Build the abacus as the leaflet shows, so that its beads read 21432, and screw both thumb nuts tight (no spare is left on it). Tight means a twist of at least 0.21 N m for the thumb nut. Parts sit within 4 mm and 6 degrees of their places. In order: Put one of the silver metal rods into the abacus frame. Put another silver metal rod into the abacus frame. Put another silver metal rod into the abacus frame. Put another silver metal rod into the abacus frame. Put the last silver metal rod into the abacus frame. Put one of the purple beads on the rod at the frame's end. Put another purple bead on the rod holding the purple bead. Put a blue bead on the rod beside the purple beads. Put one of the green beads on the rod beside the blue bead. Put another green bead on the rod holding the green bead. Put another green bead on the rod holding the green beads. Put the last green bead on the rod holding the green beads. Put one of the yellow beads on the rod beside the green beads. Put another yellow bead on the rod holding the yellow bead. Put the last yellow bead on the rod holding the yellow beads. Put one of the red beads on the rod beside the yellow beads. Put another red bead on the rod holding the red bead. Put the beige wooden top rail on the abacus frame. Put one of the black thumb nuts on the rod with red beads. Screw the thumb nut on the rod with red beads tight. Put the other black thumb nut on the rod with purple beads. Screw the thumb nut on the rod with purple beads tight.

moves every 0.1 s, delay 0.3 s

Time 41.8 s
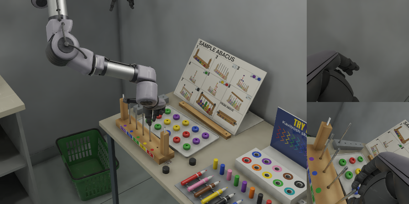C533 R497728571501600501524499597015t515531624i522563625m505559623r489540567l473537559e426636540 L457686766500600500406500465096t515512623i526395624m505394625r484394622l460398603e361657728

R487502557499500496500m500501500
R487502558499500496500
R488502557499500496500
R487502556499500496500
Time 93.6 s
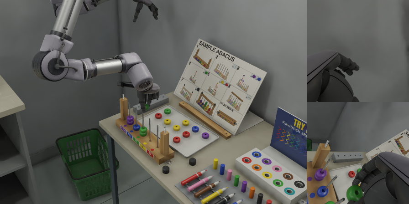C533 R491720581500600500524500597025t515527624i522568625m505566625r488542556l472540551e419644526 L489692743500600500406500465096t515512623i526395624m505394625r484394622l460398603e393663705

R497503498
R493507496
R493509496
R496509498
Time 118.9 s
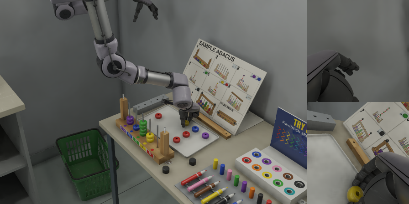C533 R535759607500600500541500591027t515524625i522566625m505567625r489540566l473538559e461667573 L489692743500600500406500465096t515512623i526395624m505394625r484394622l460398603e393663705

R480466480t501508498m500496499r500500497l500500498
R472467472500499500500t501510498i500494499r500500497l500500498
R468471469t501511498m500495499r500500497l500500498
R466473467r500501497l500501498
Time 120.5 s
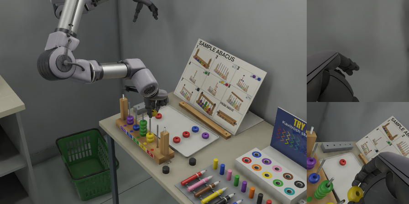C533 R498720571500600500537500593026t515525624i522566626m505566625r488543556l472540551e427636514 L489692743500600500406500465096t515512623i526395624m505394625r484394622l460398603e393663705

R492506497
R492508497
R496509499
R499510500
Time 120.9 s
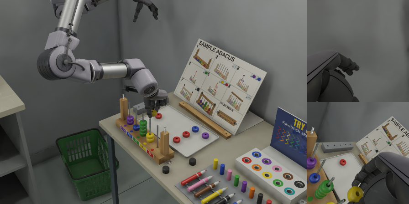C533 R497721571500600500537500593026t515525624i522565626m505566625r488543556l472540551e426636515 L489692743500600500406500465096t515512623i526395624m505394625r484394622l460398603e393663705

R499512500
R500515500
R500518500
R500513501
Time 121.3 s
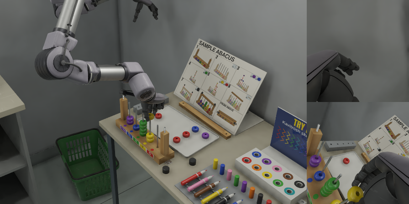C533 R496725571500600500537500593026t515525624i522566626m505566625r488542556l472540551e425638516 L489692743500600500406500465096t515512623i526395624m505394625r484394622l460398603e393663705

hold
hold
hold
hold
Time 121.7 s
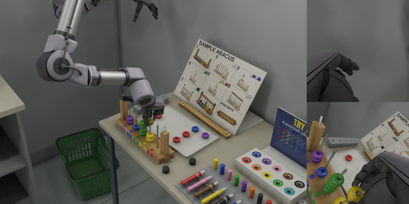C533 R496731571500600501537500593026t515525624i522566626m505566625r488542556l472540551e424642521 L489692743500600500406500465096t515512623i526395624m505394625r484394622l460398603e393663705

hold
R500511499t501504499i500498499m500499499
R500522499t500499500i500499500m500499500
R500527501i500501500m500501500
R500525501
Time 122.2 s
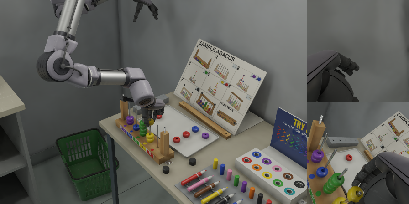C533 R496732570500600500537500593027t515525624i522566626m505567625r488542556l472540551e424643522 L489692743500600500406500465096t515512623i526395624m505394625r484394622l460398603e393663705

R501518500t500499500i500501500m500502500
Ri500502500
R501492499t500495500i500505500m500505500
R499478499t500494500i501509500m500507500r500498504l500499504
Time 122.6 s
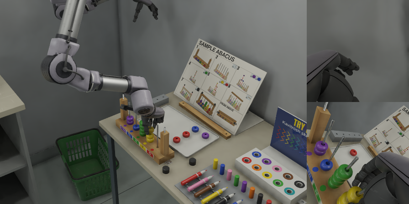C533 R496742571500600500537500593030t515523624i522567626m505568625r488542556l472540551e425649529 L489692743500600500406500465096t515512623i526395624m505394625r484394622l460398603e393663705

R499463499t500496500r500499505
R502456501i500504500r500499505l500499505
R515463504500497500500r500499505l500499504
R528476507500494500500r500499504l500499504
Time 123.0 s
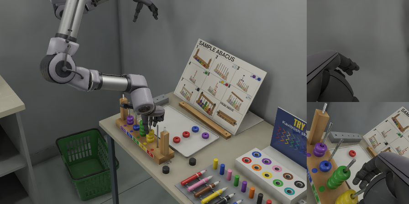C533 R496737570500600500537500593041t515518624i523574626m505574625r488541559l472539553e424647526 L489692743500600500406500465096t515512623i526395624m505394625r484394622l460398603e393663705

R534504508500492500500
R532527507500490500500r500500502
R529540508500489500500
R529542508500489500500
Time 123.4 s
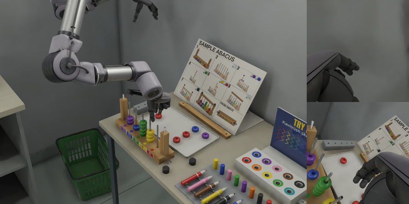C533 R503724572500600500532500595043t515518624i523576626m505575625r489540565l473538559e429641518 L489692743500600500406500465096t515512623i526395624m505394625r484394622l460398603e393663705

R527541507500490500500
R525539506500491500500
R520533505499493499500
R515523504499495499500
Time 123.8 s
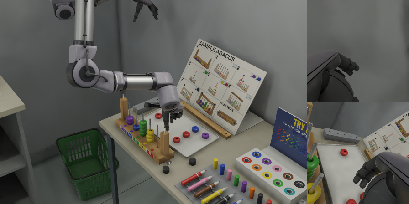C533 R517743575500600500515500599043t515517624i523576626m505576625r489540566l473538559e446658537 L489692743500600500406500465096t515512623i526395624m505394625r484394622l460398603e394663705

R507513501499497500500
hold
hold
hold
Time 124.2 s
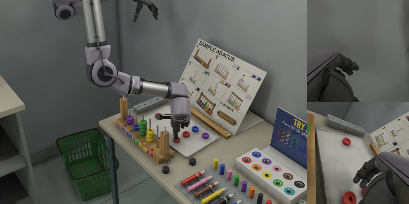C533 R523753577500600500507500600043t515517624i523576626m505576625r489540566l473538559e456662546 L489692743500600500406500465096t515512623i526395624m505394625r484394622l460398603e394663705

R500508500t500502500i500497499m500498500
R500515500t500505500i499494499m500495500
R499516501t500508500
R500511500t500504500i500496500m500495500
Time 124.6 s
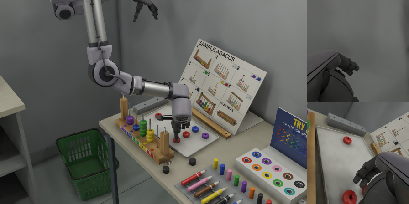C533 R523753577500600500507500600043t515518624i523576626m505575625r489540566l473538559e457662547 L489692743500600500406500465096t515512623i526395624m505394625r484394622l460398603e393663705

Rt500504500i500496500m500495500
Rt500503500m500495500
Rt500504500i500497500
Rt501502499i500501500m500499499
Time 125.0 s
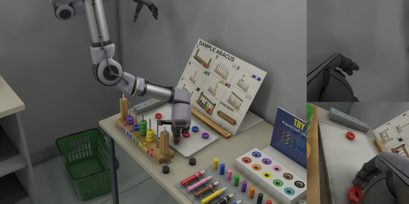C533 R523759577500600500507500600031t515524624i523570625m505569625r489540566l473538559e460663551 L489692743500600500406500465096t515512623i526395624m505394625r484394622l460398603e393663705

R500498500t501506499i500499500m500497499r500500498l500500499
R499488499t501510497i500496499m500495498r500500497l500500497
R497475497t500510498r500500497
R490463490500501500500t500510498i500495499m500493498r500500497l500500498
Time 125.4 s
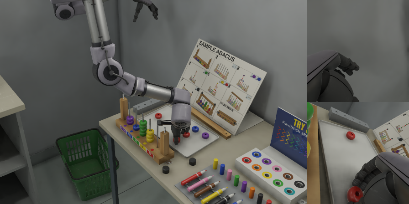C533 R523759577500600500507500600028t515525624i522568625m505568625r489540566l473538559e460663551 L489692743500600500406500465096t515512623i526395624m505394625r484394622l460398603e393663705

R483457485500502500500r500500497l500500498
R477455480500503500500r500500497l500500498
R475455479501504500500r500500497l500500498
R475457478501504500500
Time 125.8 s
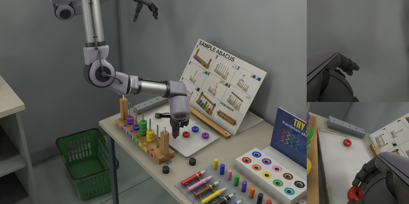C533 R521747575500600499508501600026t515526624i522567625m505567625r489540562l473538556e454661544 L489692743500600500406500465096t515512623i526395624m505394625r484394622l460398603e393663705

R476460479501503500500r500501497l500501498
R480466483501503501500
R486476488
R492487494r500501499l500501498
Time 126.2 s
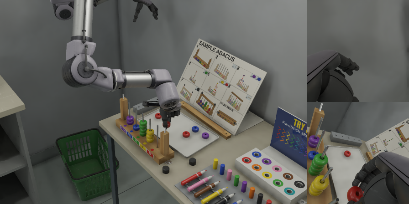C533 R511729566501600499513501599026t515526624i522567625m505567625r489540559l473538554e443647521 L489692743500600500406500465096t515512623i526395624m505394625r484394622l460398603e393663705

hold
hold
R501500500
hold
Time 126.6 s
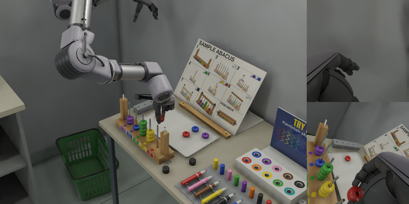C533 R505720562500600500515500599026t515526624i522567625m505567625r488542556l472540551e444629506 L489692743500600500406500465096t515512623i526395624m505394625r484394622l460398603e393663705

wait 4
R497502497
R493505494
R493507495
R495508498
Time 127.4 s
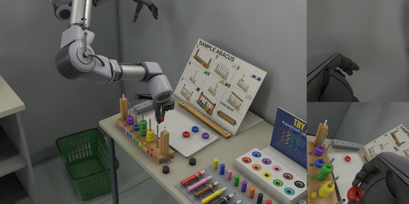C533 R505720562500600500515500599026t515526624i522567625m505567625r488542556l472540551e444629506 L489692743500600500406500465096t515512623i526395624m505394625r484394622l460398603e393663705

R498510500
R500512499
R501516500
R501518501
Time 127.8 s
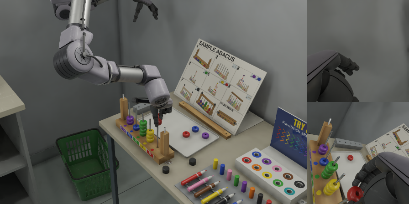C533 R503723560500600500515500599026t515526624i522567625m505567625r488542556l472540551e442629506 L489692743500600500406500465096t515512623i526395624m505394625r484394622l460398603e393663705

R500513501
hold
Rt499510498r500501499
hold
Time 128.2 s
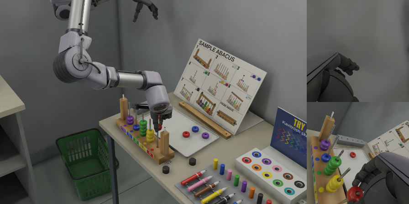C533 R503730560500600500515500599026t515526624i522567625m505567625r488542556l472540551e440636511 L489692743500600500406500465096t515512623i526395624m505394625r484394622l460398603e394663705

R500502500t500508498i500497499m500495498
R500510500t501503500i500499500m500498500r500500501
R500518500t501500500i500501500m500501500r500499501
R500522501t501499500
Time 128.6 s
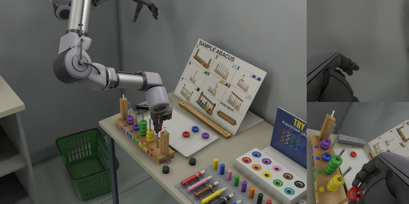C533 R503730560500600500515500599026t514526624i522567625m505567625r488543555l472540551e440637512 L489692743500600500406500465096t515512623i526395624m505394625r484394622l460398603e393663705

R500521500i500501500
R500516500t500499500i500501500m500501500
Rt500497500i500503500m500503500
R500490500t500494500i501507500m500507500r500499503l500499502
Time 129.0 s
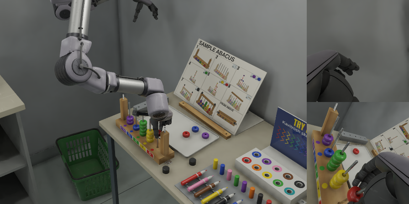C533 R503738560500600500515500599029t515524624i522568625m505568626r488542556l472540551e439642517 L489692743500600500406500465096t515512623i526395624m505394625r484394622l460398603e393663705

R500474499r500499505l500499504
R501457499r500498506l500499505
R503452502r500499506l500499505
R515475513500499500500l500499504
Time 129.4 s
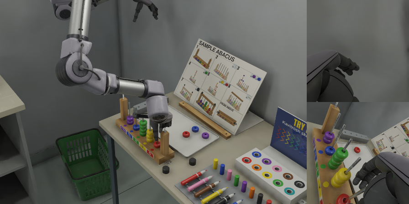C533 R503738560500600500515500599038t515520624i523573625m505573626r488541558l472539552e439644519 L489692743500600500406500465096t515512623i526395624m505394625r484394622l460398603e393663705

R529503525500498500500r500500503l500499503
R538523535501498500500
R539529534500497500500
R538530531500497500500
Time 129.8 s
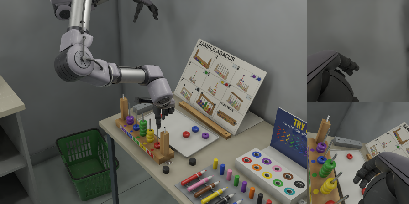C533 R507725563500600499514501599042t515518624i523575625m505575626r489540565l473538558e442633509 L489692742500600500406500465096t515512623i526395624m505394625r484394622l460398603e393663705

R537530532500497500500
R536532530499497499500
R532533527499498499500
R520531517
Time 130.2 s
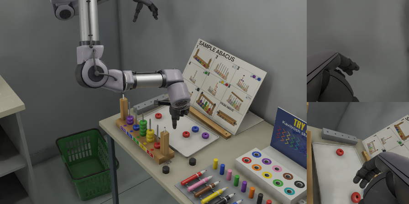C533 R523737577500600501510499599042t515518624i523575625m505575626r489540566l473537559e449656534 L489692743500600500406500465096t515512623i526395624m505394625r484394622l460398603e394663705

R508527507499499500500
R500517500
hold
R500500499500500499500
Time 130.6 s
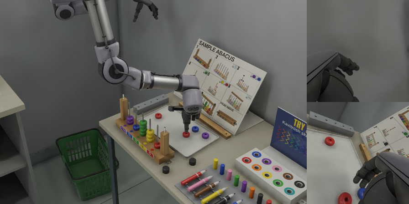C533 R534750586500600500508500600042t515518624i523575625m505575626r489540566l473537559e464663554 L489692743500600500406500465096t515512623i526395624m505394625r484394622l460398603e394663705

hold
hold
R500508500t500502500i500499500m500498500
R499516500t500505500i500496500m500494500
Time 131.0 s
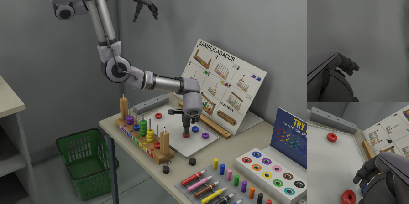C533 R534753586500600500507500600042t515518624i523575625m505575626r489540566l473537559e467664557 L489692743500600500406500465096t515512623i526395624m505394625r484394622l460398603e393663705

R499517501t500505500i499492500
R500511501t500505500i500496500m500494499
R500505500t500504500i500496500m500495500
Rt500504500i500497500
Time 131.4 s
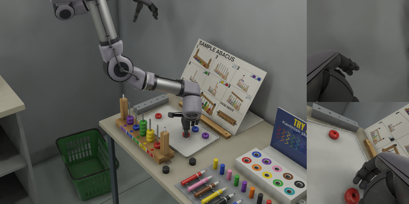C533 R534757586500600500507500600036t515521624i523573625m505572626r489540566l473537559e469663559 L489692743500600500406500465096t515512623i526395624m505394625r484394622l460398603e393663705

Rt500501500i500501500m500499500
Rt500505499i500499500m500498499r500500499
R500498500t501509498i500497499m500496498r500500497l500500498
R499488499t501511497i500495499m500495498
R497476496r500500497l500500497
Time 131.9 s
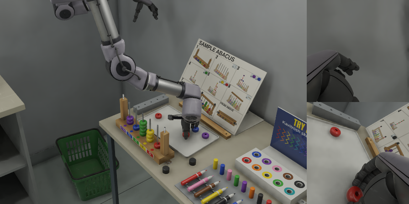C533 R534759586500600500507500600028t515524625i522568625m505567626r489540566l473537559e471663560 L489692743500600500406500465096t515512623i526395624m505394625r484394622l460398603e393663705

R489466489500501500500t500511498i500494499m500493498r500500497
R481462483500502500500t500510498r500500497l500500498
R473463477500503501500r500500497l500500498
R469465474501503501500
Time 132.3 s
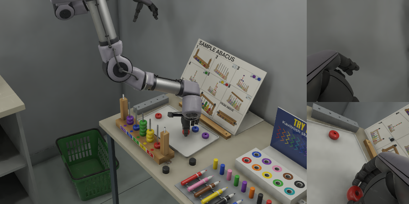C533 R534754586501600500507500600026t515526624i522568625m505567625r489540563l473537557e467664557 L489692743500600500406500465096t515512623i526395624m505394625r484394622l460398603e393663705

R467466472501503500500i500496499r500501497l500501498
R467467472501503500500
R468468472500503501500
R470469474500502501500r500501499l500501498
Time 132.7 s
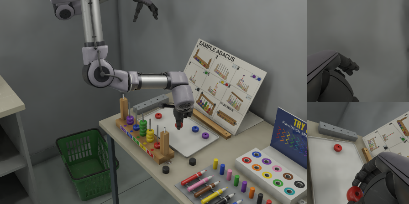C533 R524739577500600499511501599026t515526624i522567625m505566625r489540559l473537554e451659539 L489692743500600500406500465096t515512623i526395624m505394625r484394622l460398603e393663705

R475474479501502501500
R482482485
R491491492r500501499l500501499
R497497498
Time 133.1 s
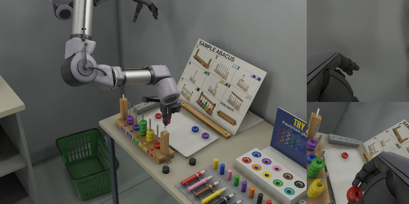C533 R511725566501600499514501599026t515526624i522567625m505567625r488541557l473539553e443641515 L489692743500600500406500465096t515512623i526395624m505394625r484394622l460398603e393663705

R499500500
hold
hold
R496502497
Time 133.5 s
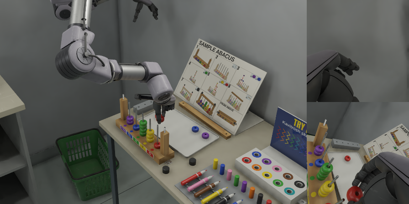C533 R506720562500600500516500599026t515526624i522567625m505567625r488542556l472540551e444629506 L489692743500600500406500465096t515512623i526395624m505394625r484394622l460398603e393663705

R493505494
R493507495
R496508498
R499510500
